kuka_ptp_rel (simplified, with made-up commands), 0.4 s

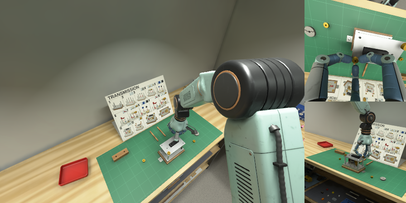R joints -2 28 105 0 38 -98, 471 17 92, 0 0 -100, -17 99 0, 19, tips 0 -17 133, 15 9 133, -15 9 132. Torso joints 269. Base. Camera 57 201 725, 75 -8 -66, -11 -99 0

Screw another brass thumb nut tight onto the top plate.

PTP_REL {A1 0.08, A2 0.16, A3 0.05, A4 0.22, A5 -0.30, A6 -51.67}
GRIP(9.7)
SET_thumb({thumb_x 0.0, thumb_y 6.3, thumb_z -0.1})
SET_index({index_x -4.6, index_y -2.2, index_z 0.0})
SET_middle({middle_x 4.1, middle_y -3.0, middle_z 0.1})
